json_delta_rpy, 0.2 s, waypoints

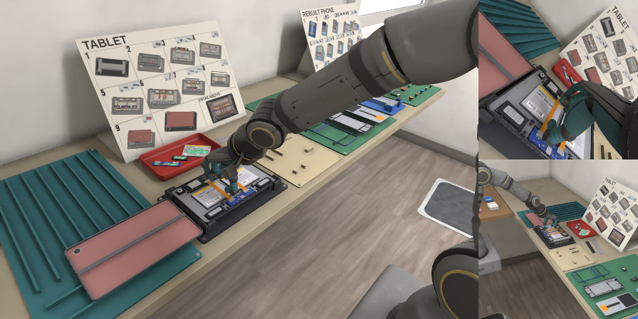R 500 23 886, 0 0 -100, 100 0 0, 24, tips 13 14 90, 13 65 91, 6 37 62. Base. Camera 123 352 1303, 58 -59 -57, -69 -72 4

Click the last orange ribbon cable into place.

{"arm": {"position": {"x": 1.1, "y": -10.0, "z": 2.8}, "rotation": {"roll": 0.0, "pitch": 0.0, "yaw": -0.5}, "thumb": {"thumb_x": 0.6, "thumb_y": -0.4, "thumb_z": 0.0}, "index": {"index_x": -0.1, "index_y": 0.1, "index_z": -0.3}, "middle": {"middle_x": 0.0, "middle_y": 0.0, "middle_z": 0.1}}, "base": {"forward": 0.0, "left": -0.1, "turn_left": 0.0}}
